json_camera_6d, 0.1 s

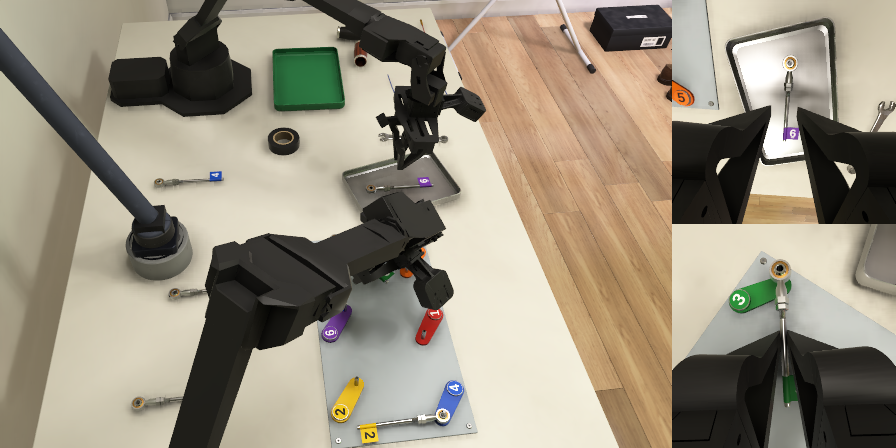R 45 59 967, -35 31 89, 72 -52 46, 5. L 115 -113 1055, -12 68 72, -13 -73 67, 24. Camera 801, 1 -66 -75
{"right": {"position": [0.045, 0.059, 0.967], "rotation": [-0.600, -0.799, 0.042, 0.720, -0.517, 0.463], "gripper": 0.005}, "left": {"position": [0.115, -0.113, 1.055], "rotation": [-0.984, 0.012, -0.179, -0.131, -0.732, 0.668], "gripper": 0.024}}

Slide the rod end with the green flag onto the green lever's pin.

{"right": {"position": [0.045, 0.060, 0.968], "rotation": [-0.599, -0.799, 0.042, 0.720, -0.515, 0.466], "gripper": 0.003}, "left": {"position": [0.115, -0.113, 1.055], "rotation": [-0.984, 0.012, -0.180, -0.131, -0.733, 0.668], "gripper": 0.024}}
